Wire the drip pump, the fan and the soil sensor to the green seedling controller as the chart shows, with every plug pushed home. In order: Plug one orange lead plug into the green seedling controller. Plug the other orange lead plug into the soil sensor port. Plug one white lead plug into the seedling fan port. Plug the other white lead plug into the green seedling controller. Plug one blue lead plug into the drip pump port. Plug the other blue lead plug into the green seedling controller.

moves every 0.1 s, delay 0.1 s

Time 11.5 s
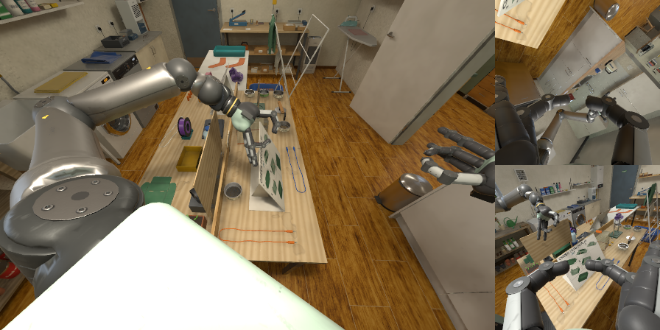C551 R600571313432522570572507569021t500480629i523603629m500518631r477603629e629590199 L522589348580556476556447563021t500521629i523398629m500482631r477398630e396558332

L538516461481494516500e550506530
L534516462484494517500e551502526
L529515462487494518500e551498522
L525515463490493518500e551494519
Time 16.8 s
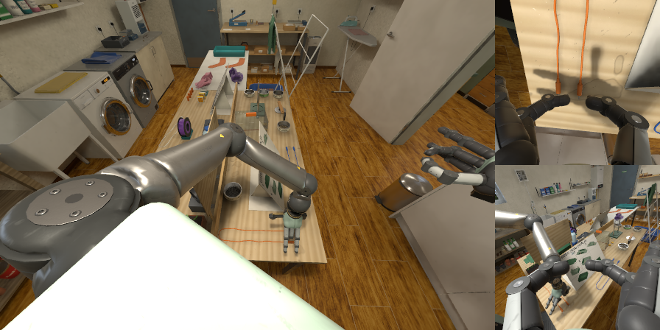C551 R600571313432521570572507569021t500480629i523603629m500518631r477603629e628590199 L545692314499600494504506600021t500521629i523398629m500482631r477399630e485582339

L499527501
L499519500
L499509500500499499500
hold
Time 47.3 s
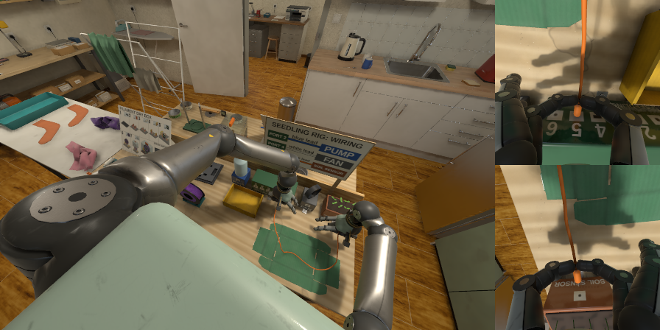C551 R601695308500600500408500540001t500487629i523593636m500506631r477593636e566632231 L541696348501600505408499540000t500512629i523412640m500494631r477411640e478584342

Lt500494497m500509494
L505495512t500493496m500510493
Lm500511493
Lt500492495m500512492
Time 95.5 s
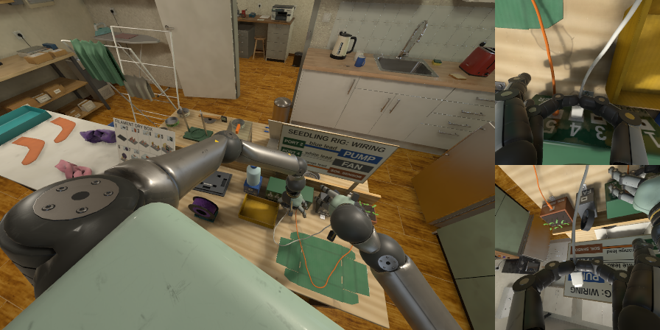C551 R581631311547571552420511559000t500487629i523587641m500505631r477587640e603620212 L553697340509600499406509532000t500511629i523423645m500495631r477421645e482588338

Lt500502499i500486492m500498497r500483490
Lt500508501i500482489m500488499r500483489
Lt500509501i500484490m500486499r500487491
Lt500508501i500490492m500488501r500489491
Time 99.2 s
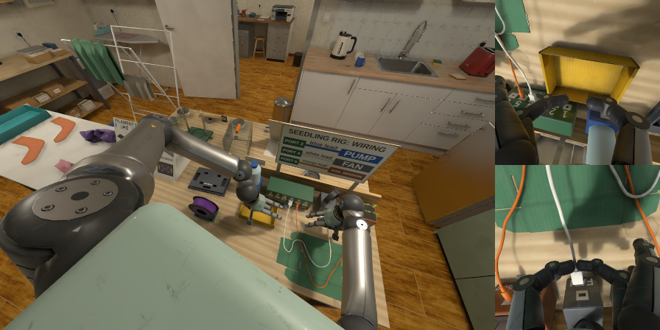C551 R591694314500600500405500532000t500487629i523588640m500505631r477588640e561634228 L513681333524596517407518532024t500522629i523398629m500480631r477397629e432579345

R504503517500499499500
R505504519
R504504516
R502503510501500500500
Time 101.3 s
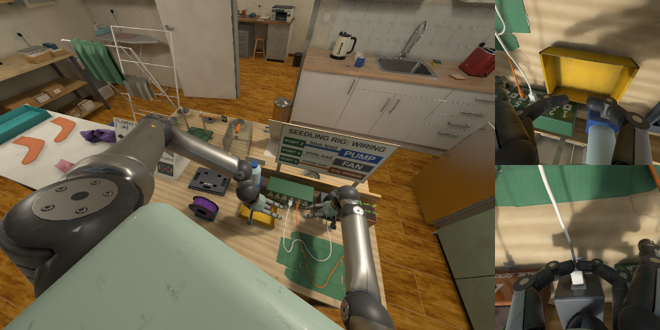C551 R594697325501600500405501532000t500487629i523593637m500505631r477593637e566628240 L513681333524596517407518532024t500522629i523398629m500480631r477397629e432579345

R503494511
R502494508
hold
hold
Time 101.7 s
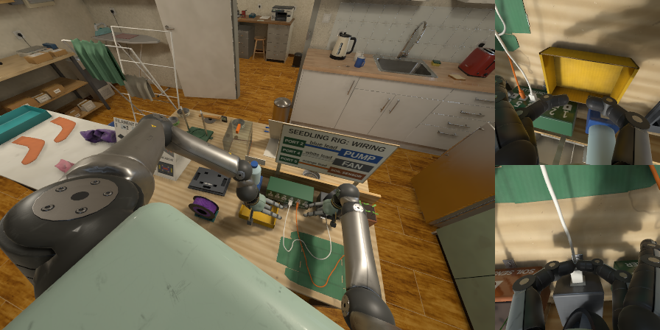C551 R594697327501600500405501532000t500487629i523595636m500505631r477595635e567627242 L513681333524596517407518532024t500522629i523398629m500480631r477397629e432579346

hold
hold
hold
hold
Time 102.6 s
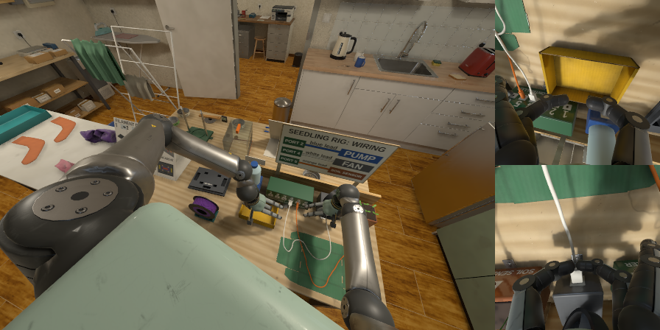C551 R594697326501600500405501532000t500487629i523595636m500505631r477595635e567628241 L513681333524596517407518532024t500522629i523398629m500480631r477397629e432579345

R500499499
hold
hold
hold
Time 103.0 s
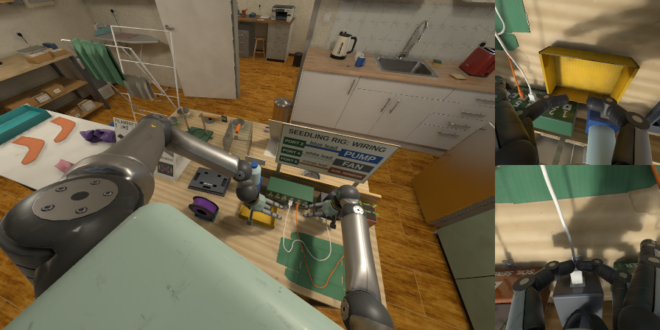C551 R593697326501600501405501532000t500487629i523595636m500505631r477595635e566628240 L513681333524596517407518532024t500522629i523398629m500480631r477397629e432579345

hold
R500499498
R499499496
hold
Rr500498501
Rt500504498i500499501m500493496r500497502 L500499498
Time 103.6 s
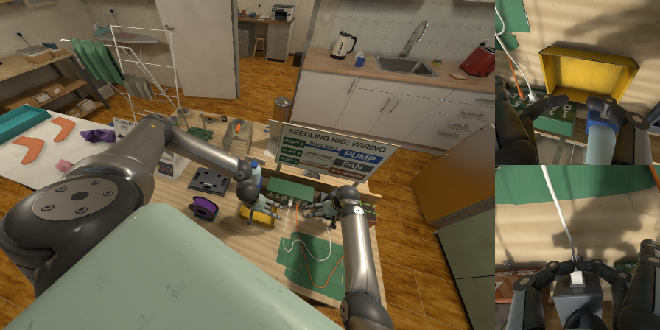C551 R593697325501600501405501532000t500488629i523595636m500505631r477595635e566628239 L513681332524596517407518532024t500522629i523398629m500480631r477397629e432579345

Rt500505497i500498501m500492495r500496503
Ri500499501 L500500498
Rt500506497m500491494r500497502 L500506498499500500500
Ri500499501m500490494 L500514497497501500500
Rt500507496i500501499m500489493 L499523496494502499500
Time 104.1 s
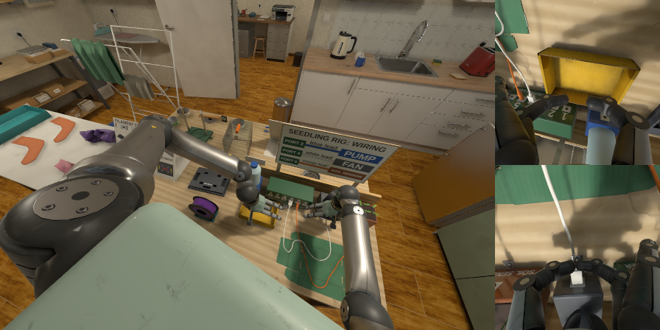C551 R593697325501600501405501532000t500488629i523594636m500505631r477590639e566628239 L513684332524596516407518532024t500522629i523398629m500480631r477397629e432579345

Ri500501499 L498530496491502499500
Rt500508496i500501499m500487492r500499501 L498531496491501498500
L498527493492501498500
Rt500509495i500502499m500486491r500497501 L496518489495501499500
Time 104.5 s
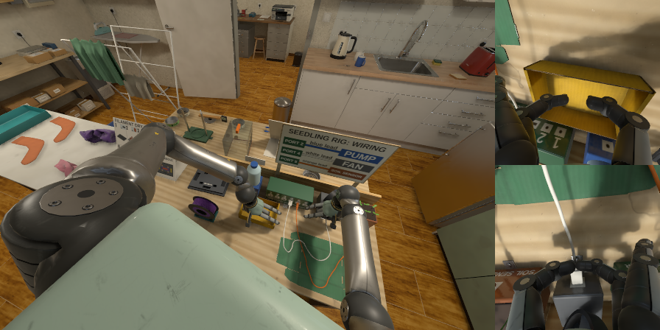C551 R593697325501600500405501532000t500488629i523592638m500505631r477589640e566628239 L512697330526597503408524531024t500522629i523398629m500480631r477397629e431584342

Rt500510494i500502499m500485489r500499501 L496508485497501500500e501504498
Ri500501499m500484489r500498501 L496502484e500501499
Rt500511493m500483488r500497501 L495500484e498501499
Rr500499501 L495500485e497502499
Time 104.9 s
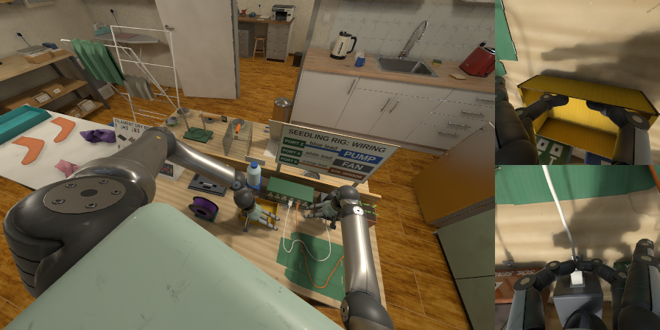C551 R593697325501600500405501532000t500488629i523591638m500505631r477587641e566628239 L510701325526597499408525531024t500522629i523398629m500480631r477397629e431587341

Ri500501499m500482487r500497501 L495499485e497501499
L495499486
Rt500512492i500502499m500481486r500498501 L496499486
Rt500513492m500480485r500497501 L497499488
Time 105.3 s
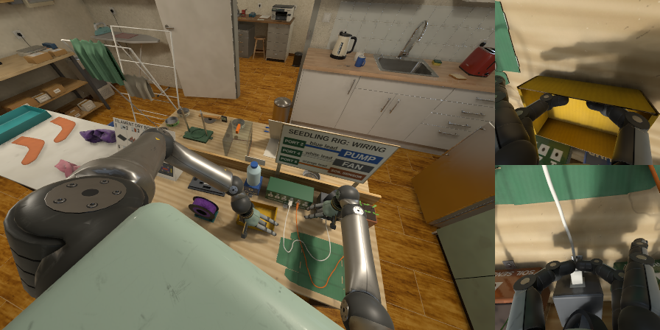C551 R593697325501600500405501532000t500488629i523588641m500505631r477583643e566628239 L508701319526597499408525531024t500522629i523398629m500480631r477397629e430588340

Rt500513491i500502499m500479484r500496502 L498499491
hold
hold
L500499499
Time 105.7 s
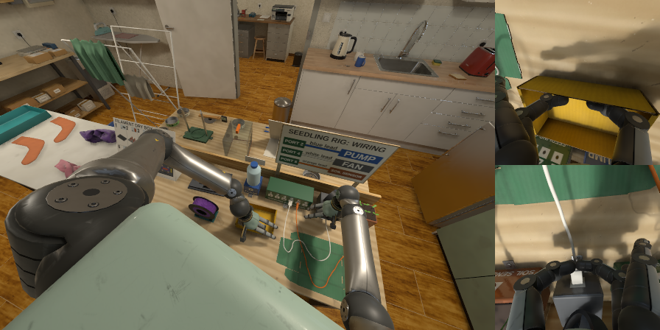C551 R593697325501600500405501532000t500488629i523589640m500505632r477579644e566628239 L507701316526597499408525531024t500522629i523398629m500480631r477397629e429589340

hold
Rr500499500
R500499498t500508494i500504497m500487489r500505497
R500499499t500499498m500502496r500514492
Rt500492501i500510492m500512499r500519489
Rt500491501i500511492m500514500r500517489 L500498499
R501498499t500492500r500511491 L500495500
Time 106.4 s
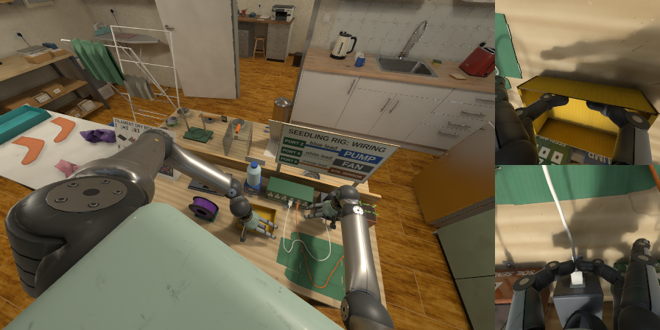C551 R593697325501600500405501532003t500487628i523590639m500508629r477591638e566628239 L507701316526597499408525531024t500522629i523398629m500480631r477397629e429589340

Rt500501500i500506495m500501501 L501490501
R500496498t500500499i500504497m500501500r500503497 L502483502501500499500
R499492497t500498500i500504497m500503500 L504475503501501499500
R499486495502500499500 L508469501503503498500
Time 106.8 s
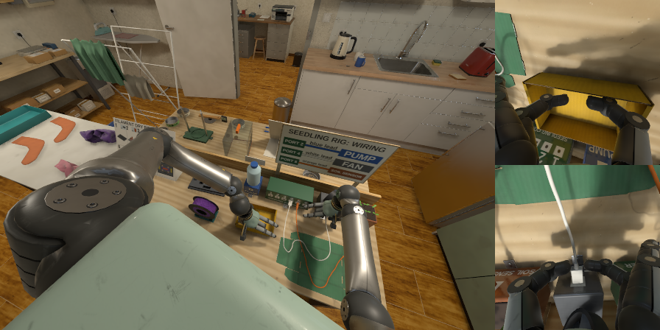C551 R593697325501600500405501532017t500482629i523597634m500517631r477602630e566628239 L508697317527596499408525531024t500522629i523398629m500480631r477397629e428587340

R500480493504501498500t500499501i500504496m500501500 L513467497507505496500m500501499e501488505
R501472489507502496500 L520466491511508493500t500498499i500501501m500504498r500501501e503492504
R501465486511503495500i500504496 L526467486514510490500t500499500i500499500m500501500r500499500e504498502
R502461483516504492500i500503498 L530469481517512488500t500498500i500501501m500503499r500501501e505505500
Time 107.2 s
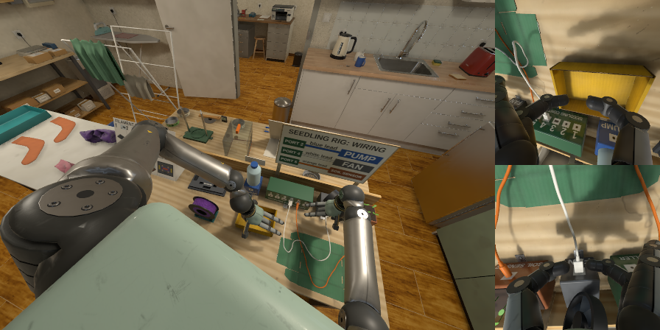C551 R593688323504600507406502533022t500480629i523599632m500519631r477603629e564632233 L513683317533594506413528541023t500521628i523398629m500481630r477398629e427582342

R504458482519505490500 L532471480518513487500t500496499i500505505m500506498r500505504e505509498
R504460483520505490500i500503497 L530474481517513488500t500500501i500500499m500499501r500500499e505510497
R503464485519505491500 L526477483516511490500i500497497r500497498
R503467487517505492500 L524479485515510490500t500501501r500494495e505518493
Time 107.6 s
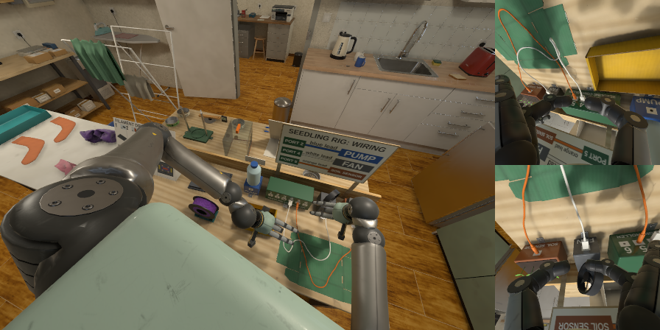C551 R595670317518593532409504540021t500480629i523601630m500519631r477603629e563637213 L527670310552583520428529563016t500519628i523401632m500485629r477403634e429585342

R503469488516504492500 L523481487514510490500r500496496e508522491
R502472489515503493500 L520483489512509491500
R501480491511503495500 L515487492509506493500
R501488494507502497500e530487487 L509492496506503495500
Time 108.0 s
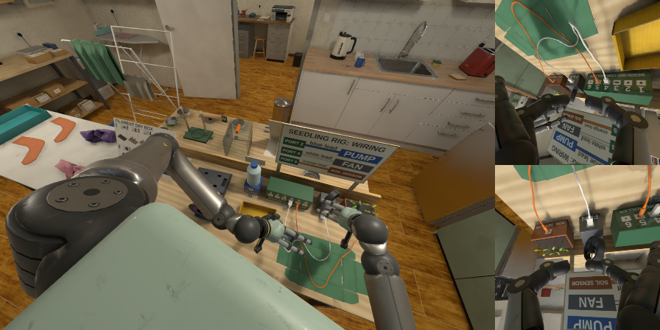C551 R596657312531580551412504547021t500480629i523603629m500519631r477603629e579633195 L537662304565571527442523578021t500520629i523397629m500481631r477398630e434592340

L504496499
hold
L499500499501500500500
R499499499
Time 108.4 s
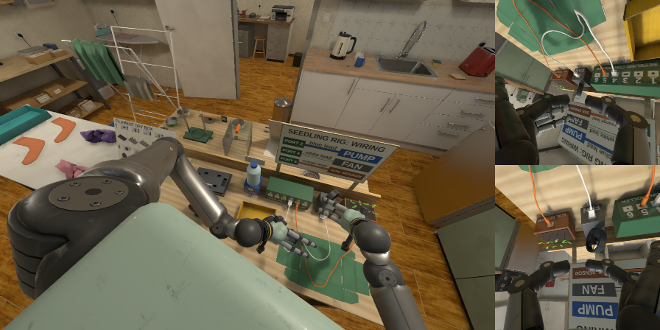C551 R596654311534576555413503549021t500480629i523603629m500519631r477603629e587630191 L539659303569567529445522581021t500520629i523397629m500481631r477398629e436595339

hold
B500499501
B498494503
B495487508
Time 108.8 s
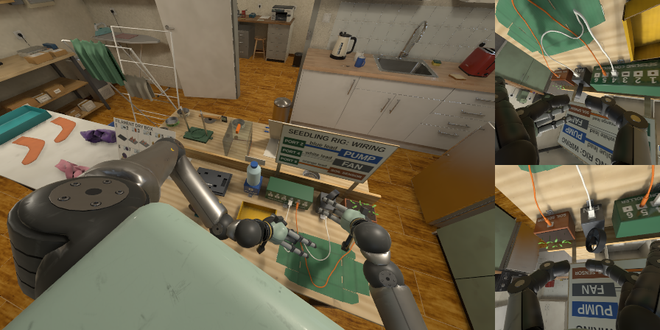C551 R596654311534576555413503549021t500480629i523603629m500519631r477603629e587630191 L539660303569567529445521581021t500520629i523397629m500481631r477398629e436595339

B492478513
B490471518
B487464522
L501499498500500500500 B485457526
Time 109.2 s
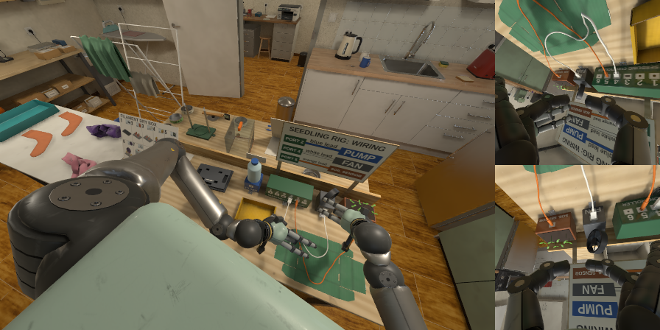C551 R597654310534576555413504549021t500480629i523603629m500519631r477603629e588630190 L540660302569567529445521581021t500520629i523397629m500481631r477398629e438596338

B483451530
L500499498 B481446533
B480441536
B479438538
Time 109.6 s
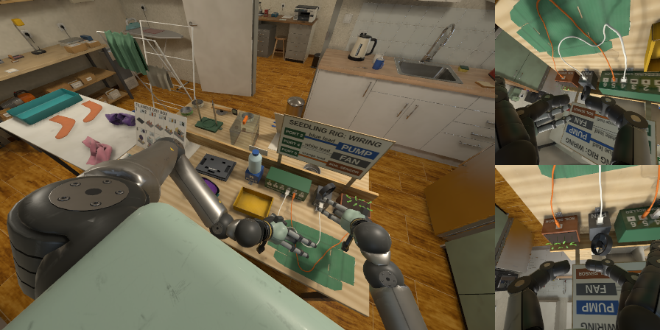C551 R596654311534576555413504549021t500480629i523603629m500519631r477603629e587630191 L540659303569567529445521581021t500520629i523397629m500481631r477398629e437595338

B478436540
B478435540
B478433541
B478434540
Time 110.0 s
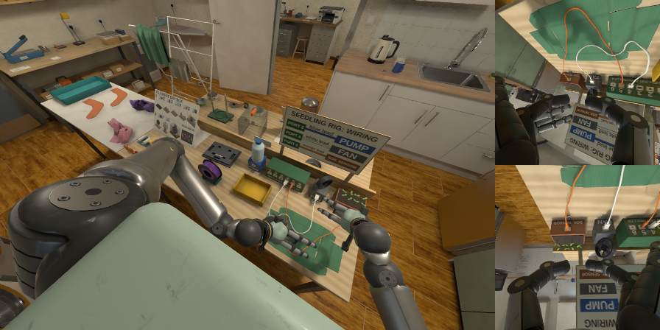C551 R596654311534576555413504549021t500480629i523603629m500519631r477603629e587630192 L540659303569567529445521581021t500520629i523397629m500481631r477398629e436595339

B478435540
B478437539
B479440537
B481445533
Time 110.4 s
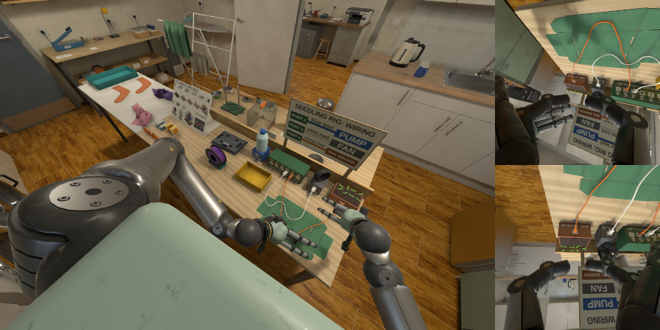C551 R596654311534576555413504549021t500480629i523603629m500519631r477603629e587630192 L539660303569567529445521581021t500520629i523397629m500481631r477398629e436595339

B483450530
B484455528
B487461524
B489468520
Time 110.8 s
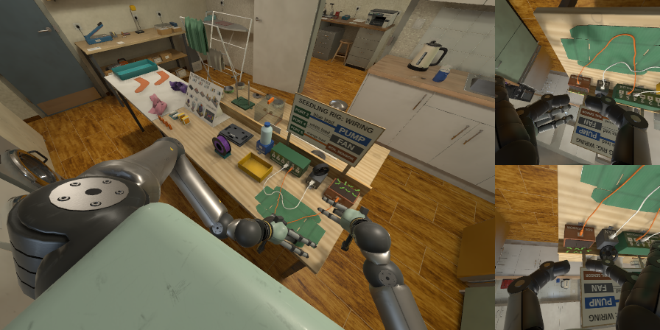C551 R596654311534576555413503549021t500480629i523603629m500519631r477603629e586630192 L539660303569567529445521581021t500520629i523397629m500481631r477398629e436595340

B491475516
B494483510
B497492505
B499496503
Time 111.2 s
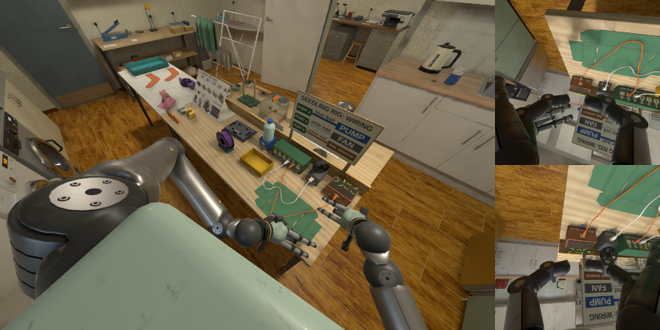C551 R596654312534576555413503549021t500480629i523603629m500519631r477603629e586630193 L539659304569567529445521581021t500520629i523397629m500481631r477398629e435595340

B500493507
B500486513
B499477521
B499469527
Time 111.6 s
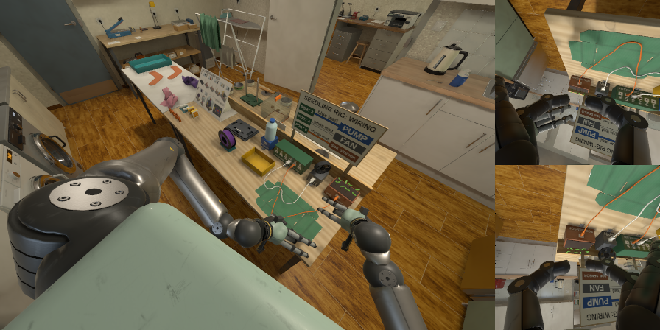C551 R597654310534576555413504549021t500480629i523603629m500519631r477603629e588630190 L540660303569567529445522581021t500520629i523397629m500481631r477398629e438595338

B499461534
B500455540
B500449546
B500445550
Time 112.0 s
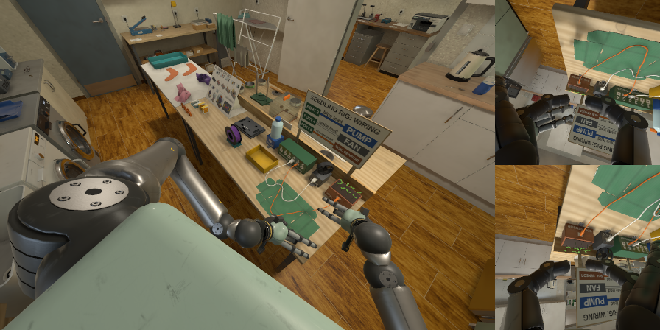C551 R596654311534576555413504549021t500480629i523603629m500519631r477603629e587630191 L540659303569567529445521581021t500520629i523397629m500481631r477398629e437595339

B500441554
B501436558
B501432561
B501430563
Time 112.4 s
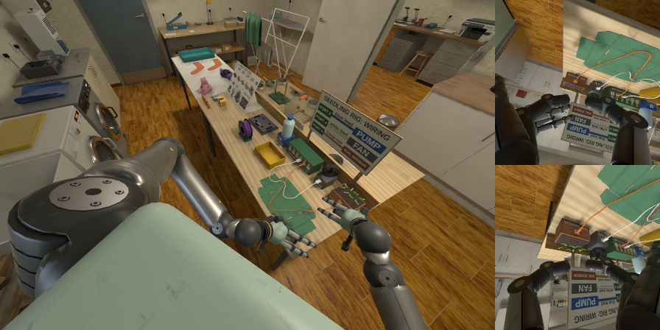C551 R596654311534576555413504549021t500480629i523603629m500519631r477603629e588630191 L540659303569567529445521581021t500520629i523397629m500481631r477398629e437595339

B501431562
B502430563
B502431562
B501433561
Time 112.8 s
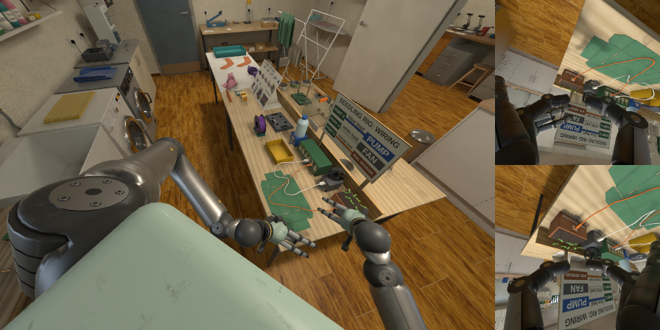C551 R596654311534576555413503549021t500480629i523603629m500519631r477603629e587630192 L539659303569567529445521581021t500520629i523397629m500481631r477398629e436595340

B501435559
B501440555
B500444551
B500449546
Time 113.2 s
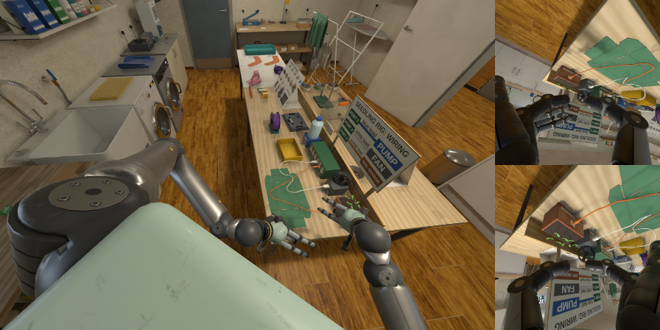C551 R596654311534576555413503549021t500480629i523603629m500519631r477603629e587630192 L539659303569567529445521581021t500520629i523397629m500481631r477398629e436595340

B500454541
B500462534
B499469528
B499476522
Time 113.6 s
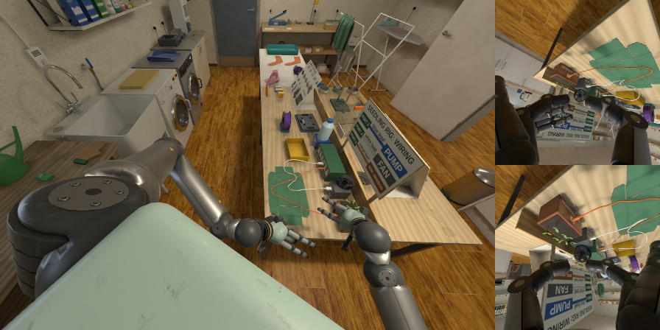C551 R596654311534576555413503549021t500480629i523603629m500519631r477603629e586630192 L539660303569567529445521581021t500520629i523397629m500481631r477398629e435595340

B499484515
B500492507
B500497502
B501496501
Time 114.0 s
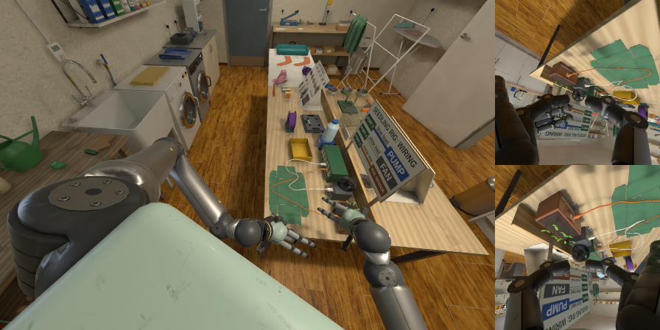C551 R596654311534576555413503549021t500480629i523603629m500519631r477603629e586630192 L539660303569567529445521581021t500520629i523397629m500481631r477398629e435595340

B502492502
B503487504
B503483505
B504479506
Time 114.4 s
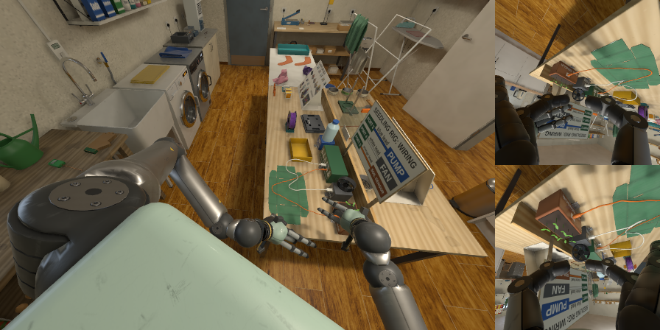C551 R597654311534576555413504549021t500480629i523603629m500519631r477603629e588630191 L540660303569567529446522581021t500520629i523397629m500481631r477398629e437595338

B505475507
B506471509
B507468510
B508464511
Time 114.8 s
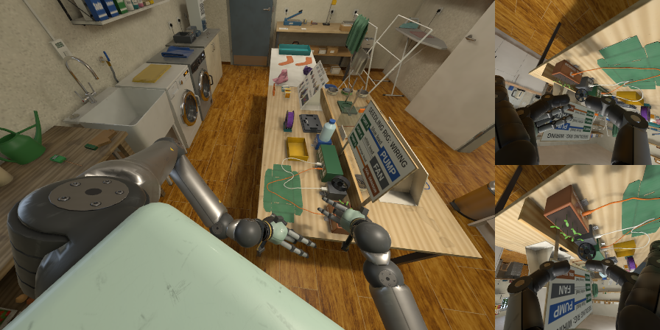C551 R596654311534576555413504549021t500480629i523603629m500519631r477603629e587630191 L540660303569567529445521581021t500520629i523397629m500481631r477398629e436595339

B508461512
B509456513
B510453514
B510450515
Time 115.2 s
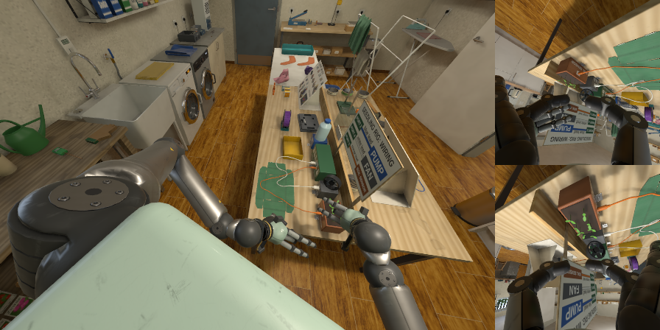C551 R596654311534576555413504549021t500480629i523603629m500519631r477603629e588630191 L540660303569567529445521581021t500520629i523397629m500481631r477398629e437595339

B511446516
B512444517
B513443517
B513439519
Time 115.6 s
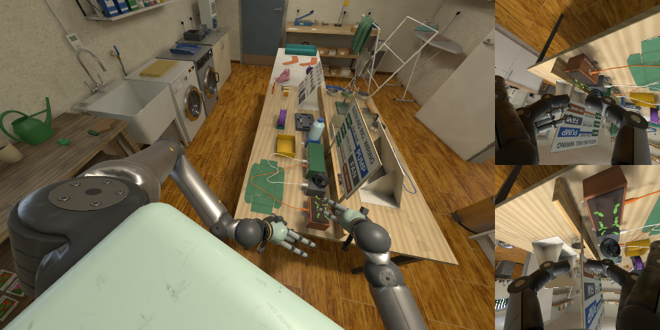C551 R596654311534576555413504549021t500480629i523603629m500519631r477603629e587630192 L539660303569567529445521581021t500520629i523397629m500481631r477398629e436595339

B514436519
B514435519
B514434520
B515432521
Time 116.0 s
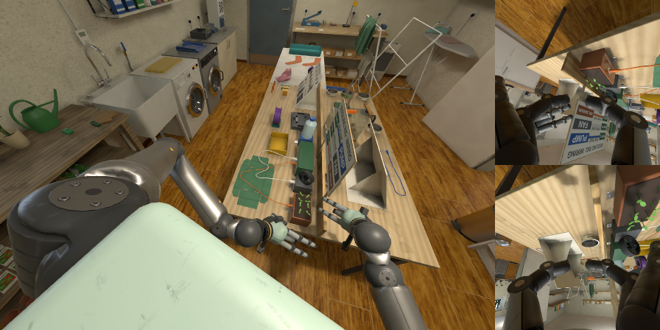C551 R596654311534576555413504549021t500480629i523603629m500519631r477603629e587630192 L539660303569567529445521581021t500520629i523397629m500481631r477398629e436595339

B515431521
B516428522
B516428522
B516427522
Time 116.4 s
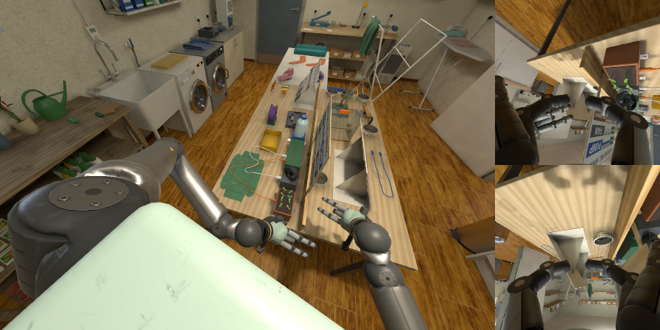C551 R596654311534576555413504549021t500480629i523603629m500519631r477603629e587630191 L540660303569567529445521581021t500520629i523397629m500481631r477398629e436595339

B516427522
B516426522
B516426522
B516426522
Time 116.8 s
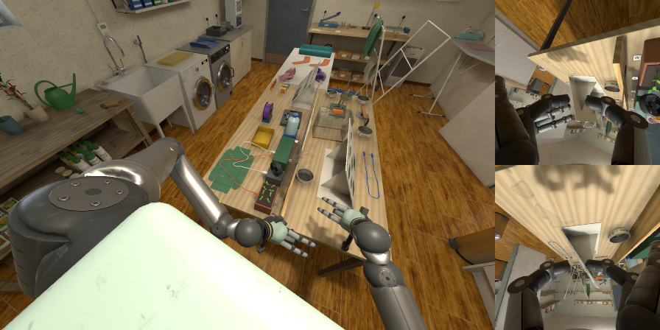C551 R596654311534576555413503549021t500480629i523603629m500519631r477603629e587630192 L539660303569567529445521581021t500520629i523397629m500481631r477398629e436595339

B515428522
B516426522
B516429521
B515430521
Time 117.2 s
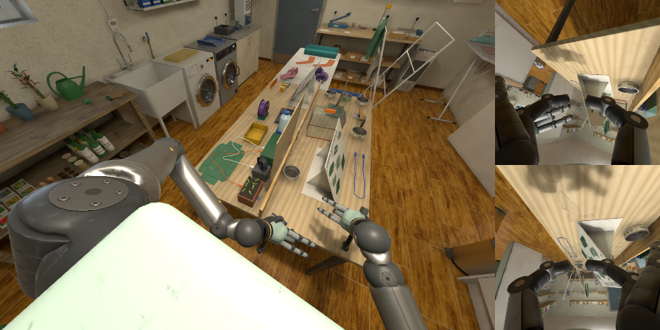C551 R596654311534576555413503549021t500480629i523603629m500519631r477603629e587630192 L539660303569567529445521581021t500520629i523397629m500481631r477398629e436595339

B515432521
B515433520
B514435520
B513438519
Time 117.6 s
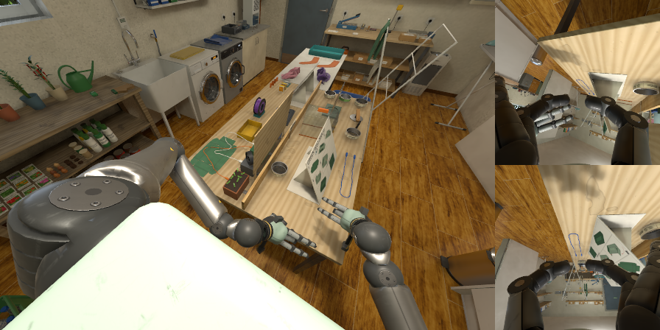C551 R596654311534576555413504549021t500480629i523603629m500519631r477603629e587630192 L540659303569567529445521581021t500520629i523397629m500481631r477398629e436595339

B513440518
B512443517
B512444517
B511446516
